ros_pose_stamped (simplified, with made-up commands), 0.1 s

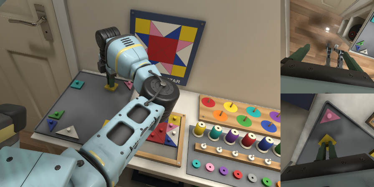R 616 -204 35, 0 1 -100, -77 -64 0, 10. L 421 223 241, 0 0 -100, 0 -100 0, 110. Camera 29 -382 579, 71 6 -70, 14 -99 6
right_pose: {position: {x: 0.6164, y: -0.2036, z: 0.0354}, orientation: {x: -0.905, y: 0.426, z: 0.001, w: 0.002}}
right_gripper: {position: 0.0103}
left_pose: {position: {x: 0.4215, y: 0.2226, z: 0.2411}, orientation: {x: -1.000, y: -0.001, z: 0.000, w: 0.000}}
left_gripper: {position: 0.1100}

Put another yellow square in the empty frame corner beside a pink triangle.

right_pose: {position: {x: 0.6159, y: -0.2038, z: 0.0528}, orientation: {x: -0.905, y: 0.426, z: 0.002, w: 0.002}}
right_gripper: {position: 0.0000}
left_pose: {position: {x: 0.4214, y: 0.2228, z: 0.2411}, orientation: {x: -1.000, y: 0.000, z: 0.000, w: 0.000}}
